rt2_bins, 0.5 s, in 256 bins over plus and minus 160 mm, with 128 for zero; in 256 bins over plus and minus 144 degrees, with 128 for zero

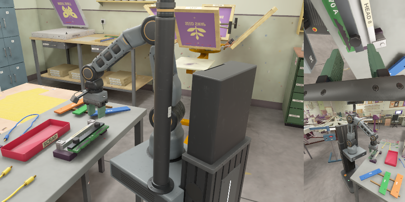R 369 112 117, -1 -1 -100, 97 23 -1, 46. Base. Camera -509 685 586, 64 -67 -37, -72 -69 1

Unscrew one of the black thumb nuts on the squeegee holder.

0 129 128 111 128 128 96 140 128 128 128
